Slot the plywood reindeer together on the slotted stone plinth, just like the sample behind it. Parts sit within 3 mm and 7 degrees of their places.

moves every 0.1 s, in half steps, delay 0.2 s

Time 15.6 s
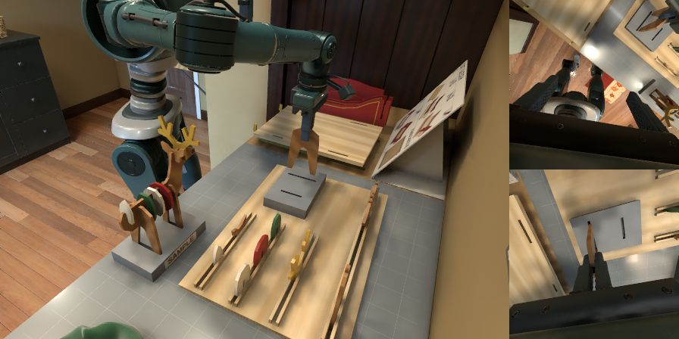C533 R533595429500600500454500411006e481526376 L495543475500600499491499400110e497475549

R501500498
hold
R503502499
R507504499
R510504498
R508504497
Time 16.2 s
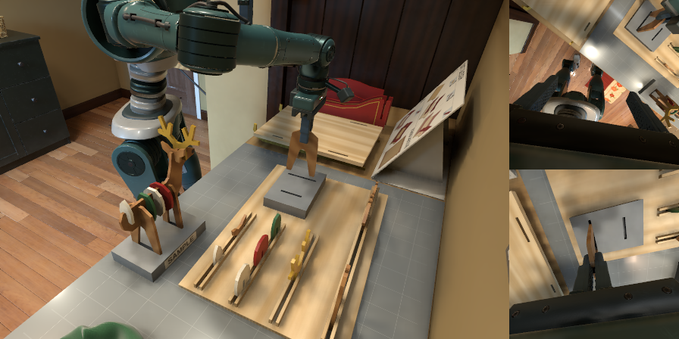C533 R533596430499600500455499411006e482527376 L495543475500600499491499400110e497475549

R504508497
R501512498
R500512500
R500510500
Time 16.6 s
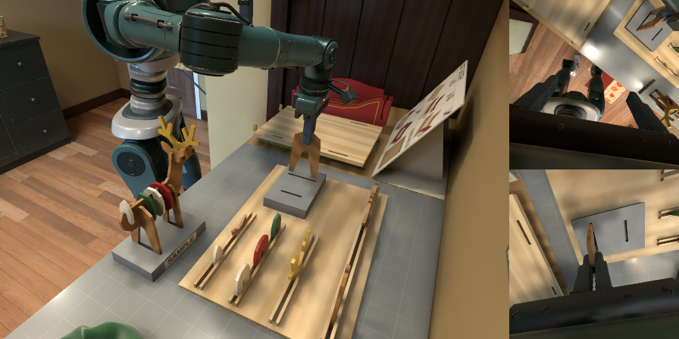C533 R535598429499600500455499411006e483527377 L495543475500600499491499400110e497475549

R500512500
R500512500e500496500
R500512500
R500510500
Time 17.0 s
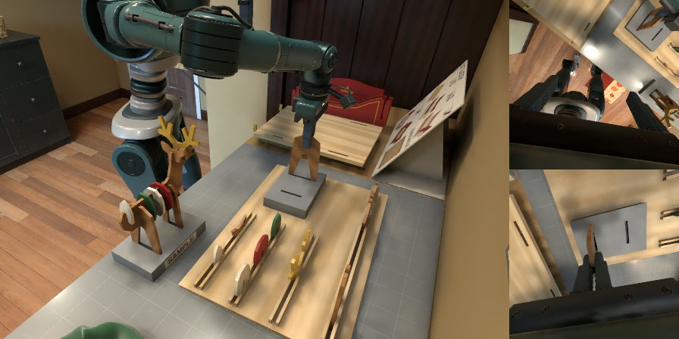C533 R535600429499600500455499411006e483528377 L495543475500600499491499400110e497475549

R500512500
R500512500
R500510500
R500506500
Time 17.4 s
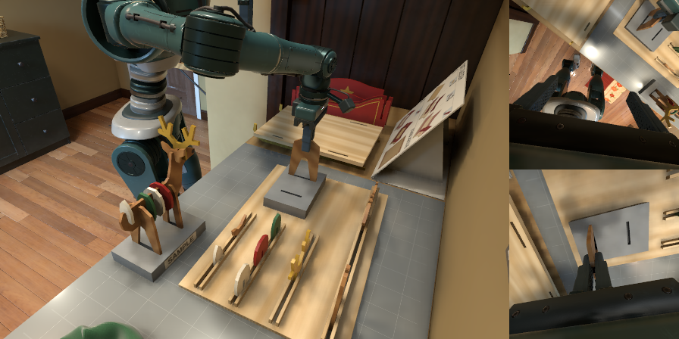C533 R535603429499600500455499411006e483528377 L495543475500600499491499400110e497475549

hold
hold
R500500500
hold
hold
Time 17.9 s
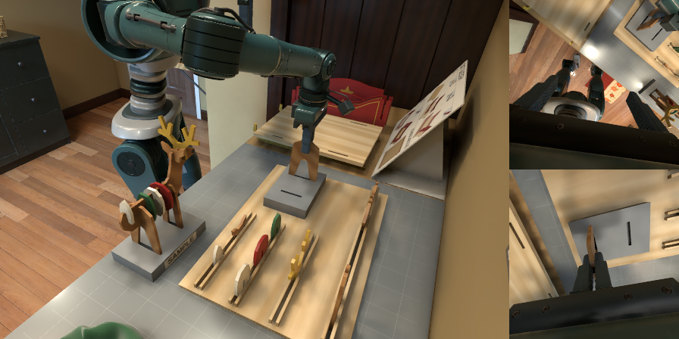C533 R535604429500600499455499411006e483529377 L495542475500600499491499400110e497475549

hold
R500500500500500500510
R500500500500500500506
hold
hold
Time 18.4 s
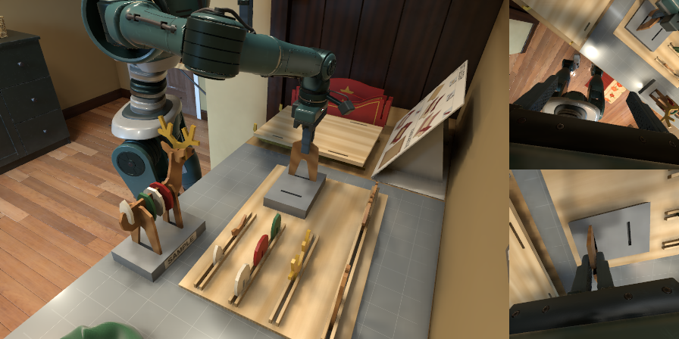C533 R535604429500600499455499411014e483529377 L495543475500600499491499400110e497475549

hold
R500486500
R500466500
R500438496501506498500
